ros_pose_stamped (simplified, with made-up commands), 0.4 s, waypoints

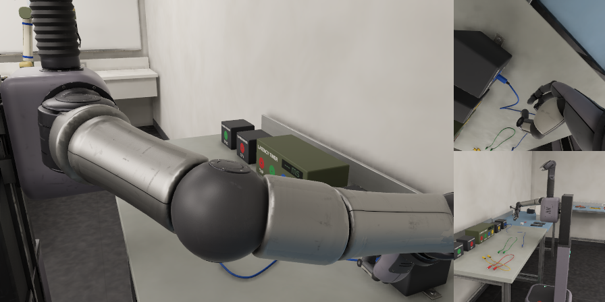R 492 -290 938, 15 97 -20, -21 -17 -96, 6, tips 15 26 91, 15 53 91, 5 36 62, -8 33 55. Base. Camera 88 -694 1292, 33 88 -33, 93 -36 -1
pose: {position: {x: 0.4918, y: -0.2897, z: 0.9379}, orientation: {x: -0.765, y: 0.129, z: 0.008, w: 0.631}}
gripper: {position: 0.0059}
thumb: {thumb_x: 0.0149, thumb_y: 0.0260, thumb_z: 0.0906}
index: {index_x: 0.0148, index_y: 0.0526, index_z: 0.0914}
middle: {middle_x: 0.0054, middle_y: 0.0365, middle_z: 0.0620}
ring: {ring_x: -0.0084, ring_y: 0.0333, ring_z: 0.0553}
base: {forward: 0.0000, left: 0.0000, turn_left: 0.000}

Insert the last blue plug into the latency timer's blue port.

pose: {position: {x: 0.4919, y: -0.2893, z: 0.9378}, orientation: {x: -0.765, y: 0.129, z: 0.009, w: 0.631}}
thumb: {thumb_x: 0.0152, thumb_y: 0.0261, thumb_z: 0.0906}
index: {index_x: 0.0145, index_y: 0.0523, index_z: 0.0913}
middle: {middle_x: 0.0053, middle_y: 0.0361, middle_z: 0.0615}
ring: {ring_x: -0.0085, ring_y: 0.0333, ring_z: 0.0554}
base: {forward: -0.0493, left: 0.0040, turn_left: 0.118}
